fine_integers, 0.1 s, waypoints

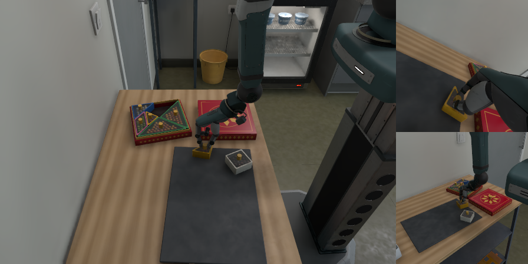R 521 19 895, 9 21 -97, 95 -30 2, 4, tips 15 33 125, 16 58 126, 7 45 65. Base. Camera 604 692 1564, -6 -74 -67, -100 7 2
52119,1866,89521,-24236,-17802,-3079,383,1524,3263,12457,1570,5803,12597,676,4488,6477,0,0,0

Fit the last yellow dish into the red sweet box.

52048,1587,89506,-23594,-19715,-1789,0,1625,4027,12253,1669,5046,12372,675,4499,6432,31,0,5
